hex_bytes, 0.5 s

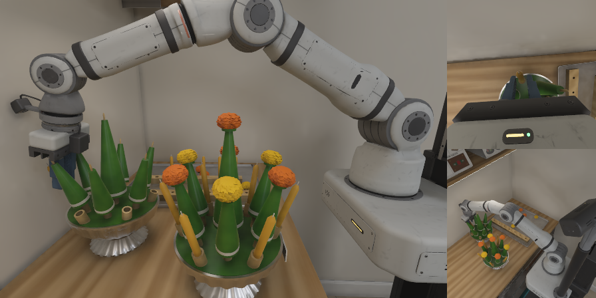R -347 194 458, -21 97 9, 4 -8 100, 22. Base. Camera 1156, 0 26 96, 100 0 0

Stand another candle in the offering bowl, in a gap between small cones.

8A785E529800800800CC0800800800
